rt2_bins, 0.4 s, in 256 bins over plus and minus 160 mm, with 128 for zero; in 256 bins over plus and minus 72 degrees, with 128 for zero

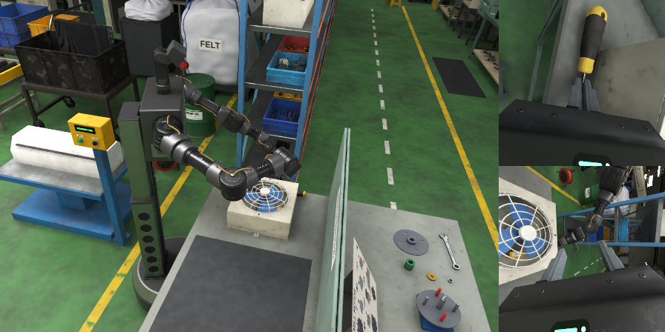R 556 -227 372, -8 88 -47, -4 47 88, 60. L 669 -24 7, 26 -55 -79, -29 -83 48, 5. Base. Camera 229 -1581 1363, 12 79 -60, 99 -12 4

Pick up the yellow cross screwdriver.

0 128 128 128 128 128 128 115 128 129 138 128 128 128 255 128 128 128
